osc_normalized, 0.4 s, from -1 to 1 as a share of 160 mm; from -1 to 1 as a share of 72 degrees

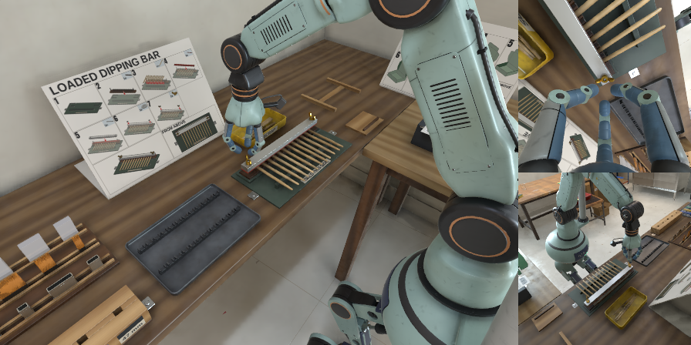R 476 -44 102, 0 0 -100, -35 94 -1, 21, tips 0 -19 147, 16 9 146, -16 9 147. Base. Camera 85 504 634, 39 -62 -68, -84 -55 2

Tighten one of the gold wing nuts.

[0.002, -0.011, -0.020, 0.000, 0.000, -0.003, 0.70, 0.000, 0.000, 0.000, 0.000, 0.000, 0.000, 0.000, 0.000, 0.000, 0.000, 0.000, 0.000]
